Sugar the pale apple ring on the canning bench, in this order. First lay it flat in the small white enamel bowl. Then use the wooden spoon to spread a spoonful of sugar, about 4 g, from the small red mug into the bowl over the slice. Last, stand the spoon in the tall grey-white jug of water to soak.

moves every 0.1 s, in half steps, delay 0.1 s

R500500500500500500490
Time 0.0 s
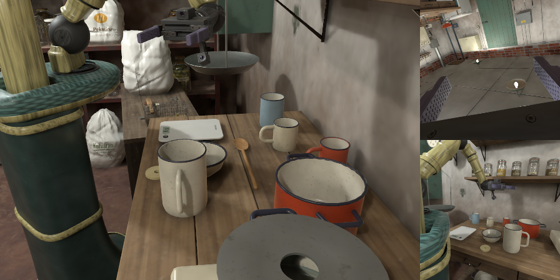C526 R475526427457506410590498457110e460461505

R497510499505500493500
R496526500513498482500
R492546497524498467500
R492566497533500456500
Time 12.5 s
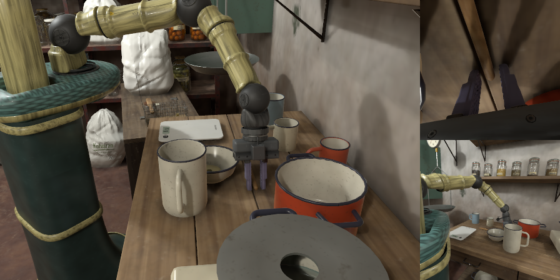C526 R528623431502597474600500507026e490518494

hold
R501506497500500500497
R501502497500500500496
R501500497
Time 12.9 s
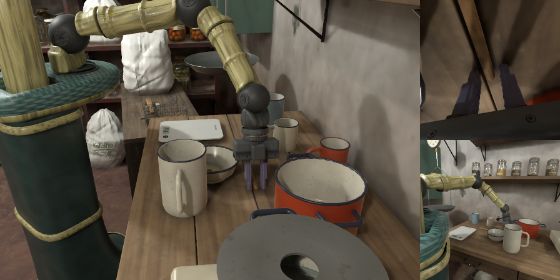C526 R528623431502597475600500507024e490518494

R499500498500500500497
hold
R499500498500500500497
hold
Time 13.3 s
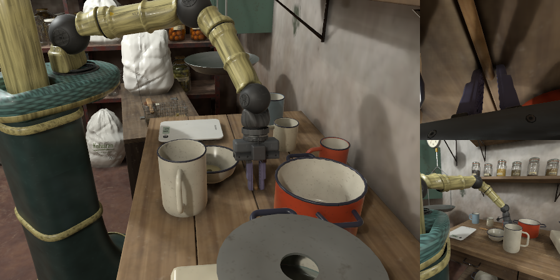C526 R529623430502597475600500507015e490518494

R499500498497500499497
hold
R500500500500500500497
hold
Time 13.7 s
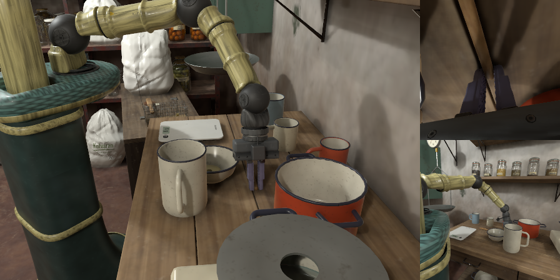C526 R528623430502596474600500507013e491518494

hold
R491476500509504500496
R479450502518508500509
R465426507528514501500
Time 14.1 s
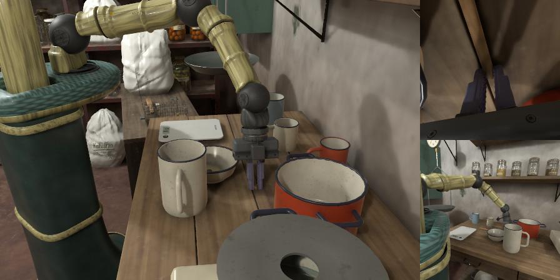C526 R528621430502597476600500506012e490516493

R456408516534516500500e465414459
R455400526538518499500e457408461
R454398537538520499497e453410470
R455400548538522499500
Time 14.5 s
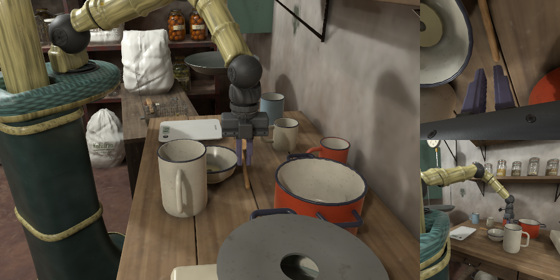C526 R519602434501600499600499494011e483498486

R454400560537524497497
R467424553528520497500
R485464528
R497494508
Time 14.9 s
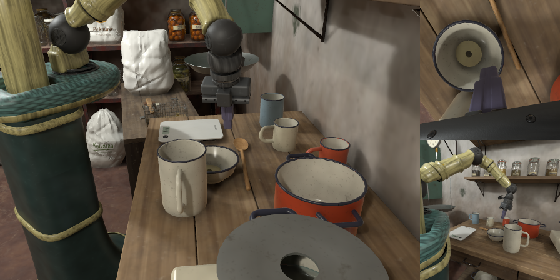C526 R510583445506597523597499478000e473480484

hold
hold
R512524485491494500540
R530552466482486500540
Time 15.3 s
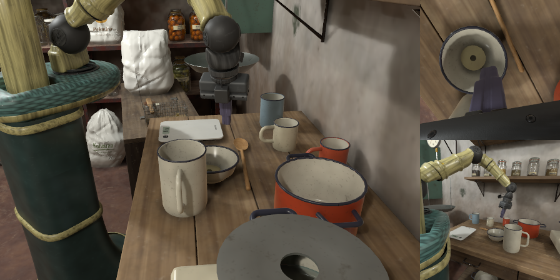C526 R510582445506597524597500477000e473482485

R543576453477480503540
R546584445474478502529
R541576449477480503500
R533558460479484504500
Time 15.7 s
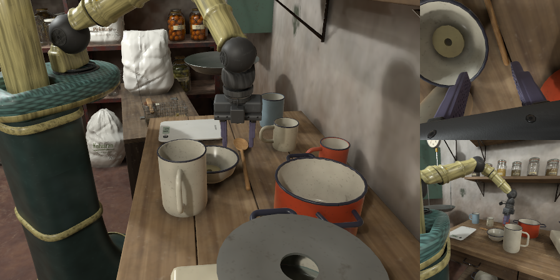C526 R518597436502600509600499491056e480494483

R518532479488490502500
R506508495
hold
hold
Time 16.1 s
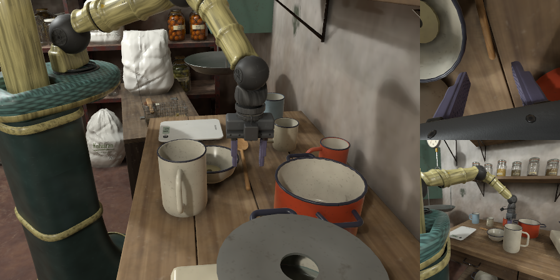C526 R523605431499600500600501499056e484504483

R501522497499500498469
R501546497e504526487
R501560497e507538483
R503560496e508542485
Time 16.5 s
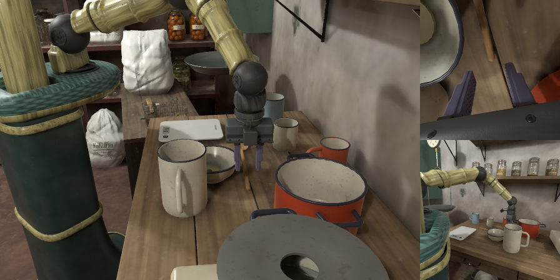C526 R523609431500600500600500499029e485506482

R502552499
R500538500
R500530500
R500524500
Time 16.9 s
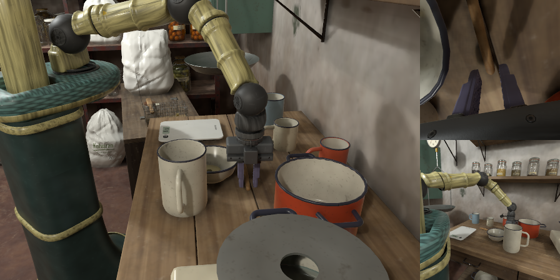C526 R523621430500600500600500499025e487516479

R500512500
R500504500
hold
hold
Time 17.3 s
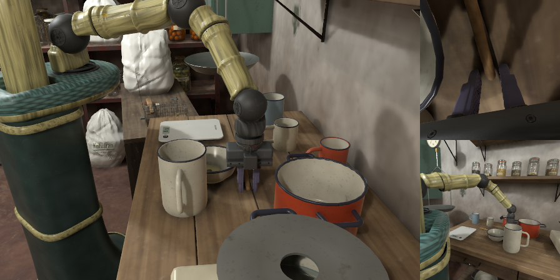C526 R523623430500600500600500499025e487517479

R500500500500500500497
R500498500
hold
R500498500500500500497
hold
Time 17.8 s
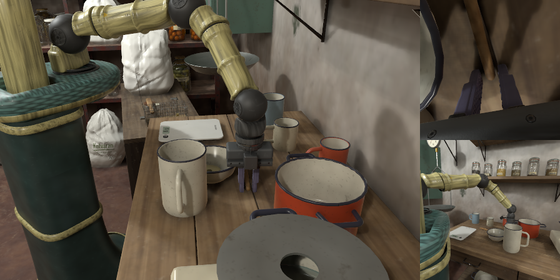C526 R523623430500600500600500499022e487517479

R500498500500500500497
hold
R500498500500500500497
R500500500
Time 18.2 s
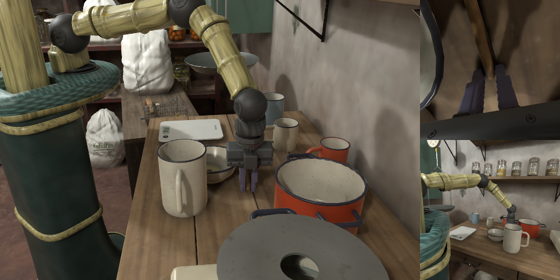C526 R523623430500600500600500498016e487516479

R500500500500500500497
hold
hold
R499472503503500501496
R500440504504500500509
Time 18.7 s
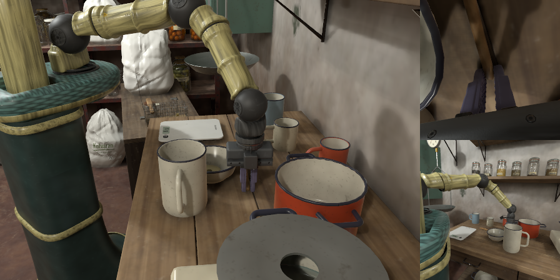C526 R523623430500600500600500498012e487516479

R501408511506500499500
R498388522509502500500e479420516
R495382534509504500500e474412525
R487384545509506500500e471410535
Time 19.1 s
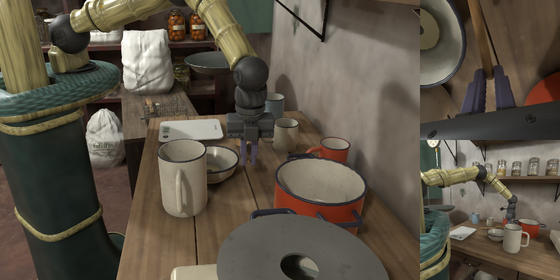C526 R523602434501600505600499497012e484503482

R469392557510514502500e464406543
R451402566510526502500e456402550
R442412575509534500500
R441420582511540499500
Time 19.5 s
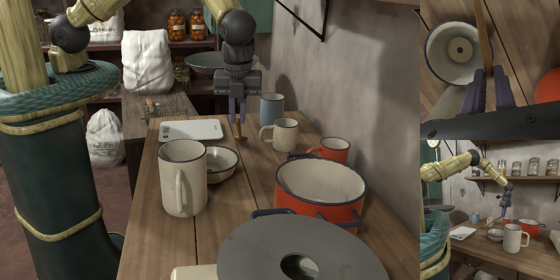C526 R515579447503599512599499483012e476482491

R451428593511542499500
R467434601510542497500
R484442605510542497500
R499446606509544495500e436448560
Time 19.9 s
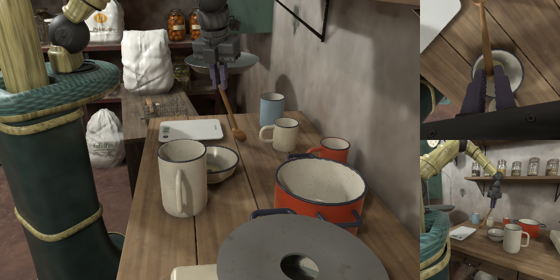C526 R506564468510598517588499453012e462464506

R517456602509542495500
R529464595508540494500
R535474576508534494500
R533484555506526495500
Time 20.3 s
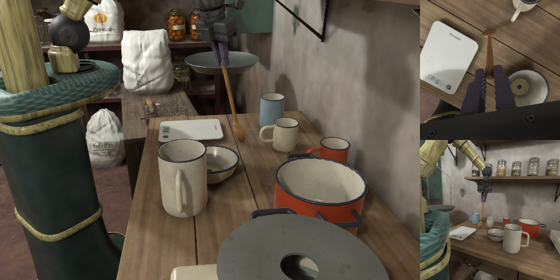C526 R510555490520596518569500428012e451455519

R521500527509512491500
R510514511511504487500
R505522502511500486500
R505526502511500486500
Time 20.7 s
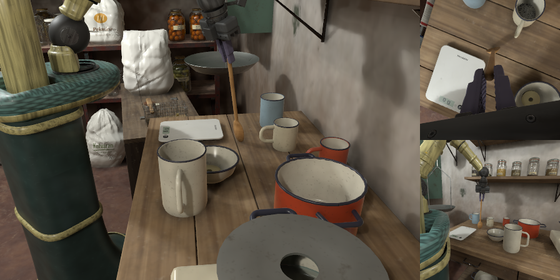C526 R514555495529593523563500422012e449454521

R504526503513500486500
R503522501511500487500
R503514501
R501506502501498497500
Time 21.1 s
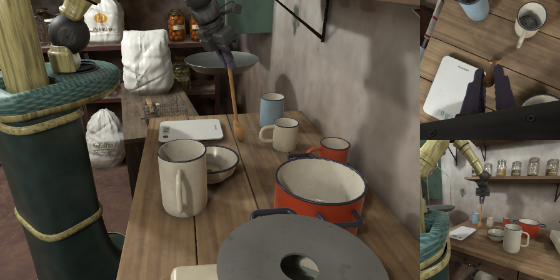C526 R515560495537588530563500422012e451454516

hold
R500502500500500500500
R500500500500500500490
R500500500
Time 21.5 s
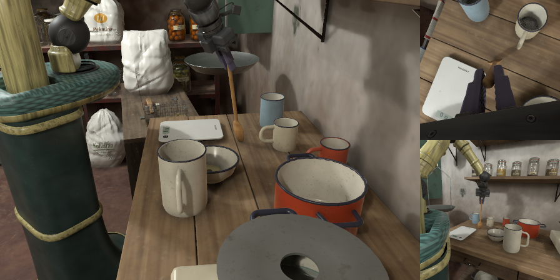C526 R515560496538588530563500422012e451455515

hold
hold
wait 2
R500468500
R501434497
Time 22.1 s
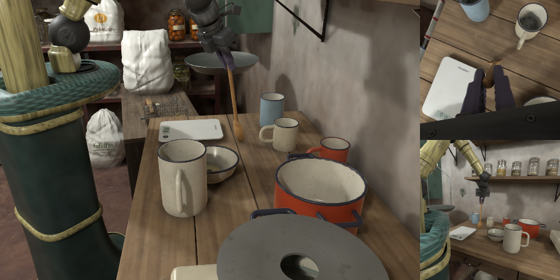C526 R515560496538588530563500422012e451455515

R503408489501502497500
R510398479502506495500
R520422456506520490500
R530454435511532486500
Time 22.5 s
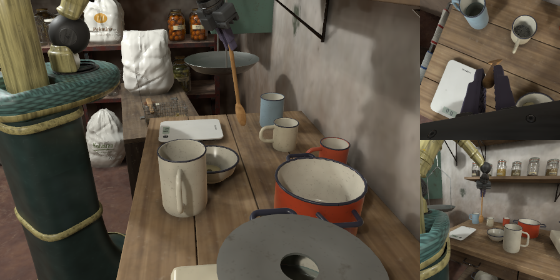C526 R516542493540587530561499421012e441449516

R536476430511538483500
R536486434509542482500e502502478
R533492442508542480500
R533496451506540481500
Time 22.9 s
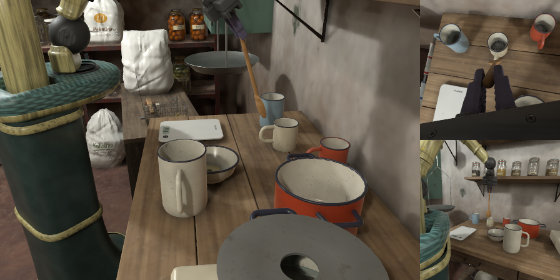C526 R523535479557579523537500407012e441448511

R537506458506540481500
R540514464503540480500
R543520469502542478500
R543526475501542479500
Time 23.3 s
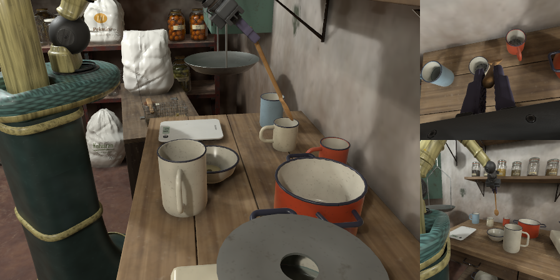C526 R531536469573569506507500400012e443450510

R549534481499540480500
R552538487498536483500
R546546492498522488500
R536546495499508494500
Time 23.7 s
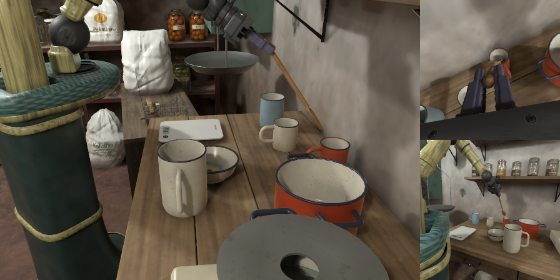C526 R541543464580558482477502403012e455458517

R518530495e535532516
hold
R499498503
hold
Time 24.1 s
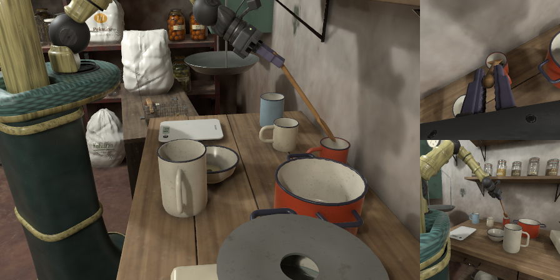C526 R546550463580556479474502404012e463465521

hold
hold
R514506497502500508500
R529512494505500518500
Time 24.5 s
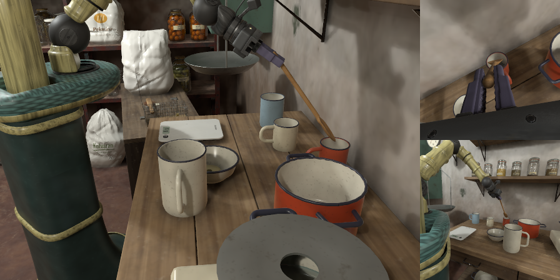C526 R546550464580556479474502404012e463465521

R536514491506500520500
R533514490506500520500e496496428
R529510494505500518500e495496426
R523506493505500513500e501502445
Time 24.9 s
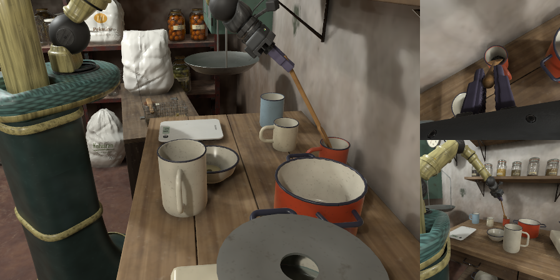C526 R553553462572567481473501404012e463464510

R521508493503500510500e510510472
R523508497502500508500e519520497
R521510496503500510500e526526516
R518520495501500511500
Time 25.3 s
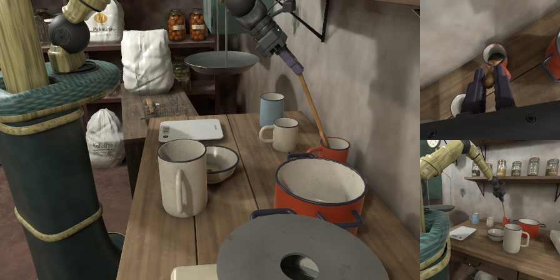C526 R559554461566573482473501404012e465467503

R520526494500500509500
R518530495501500506500
R514528497501500502500
R502522499500500496500
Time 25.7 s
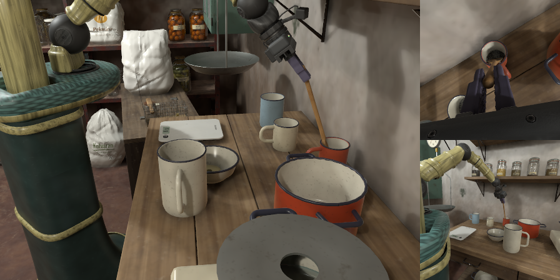C526 R563560460561578483473500404012e472474506

R491514500498500488500
R485510501499500489500e474478441
R484510504499500494500e490492485
R492508506498500492500e506502524
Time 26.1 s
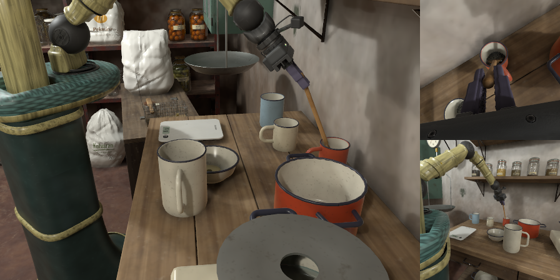C526 R562563459565574482473501404012e469472497

R494510505498500492500
R494508501498500492500
R491510500497500490500
R490514503495500487500
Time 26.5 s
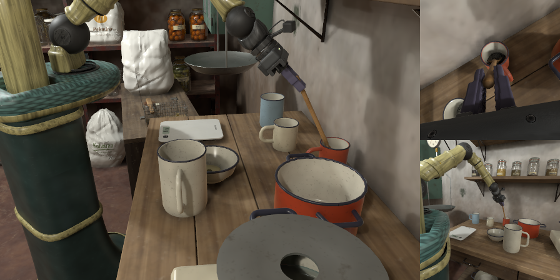C526 R560565460569570482473502404012e471473504

R487512505494500485500
R484504504495500487500
R479496504496500484500
R473494505495500482500
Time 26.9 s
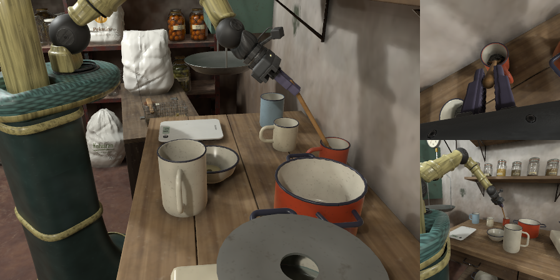C526 R556568461577561480473502404012e475478516

R470498507495500482500
R470504507494500480500
R470508507496500479500
R468512508496500479500
